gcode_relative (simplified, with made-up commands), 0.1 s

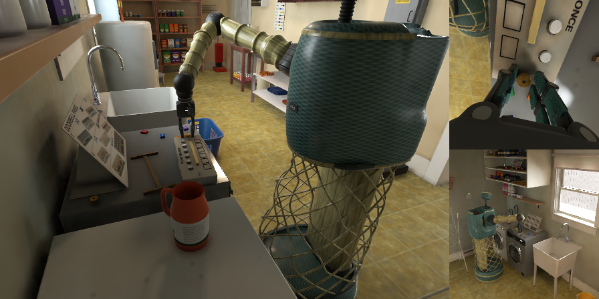R 552 -308 60, 0 -1 -100, 99 -11 0, 33. Base. Camera 718 813 573, -26 -84 -47, -96 29 1

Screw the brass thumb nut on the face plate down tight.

G91 G1 X-0.8 Y0.4 Z-0.2 A0.0 B0.0 C10.8 S33.4
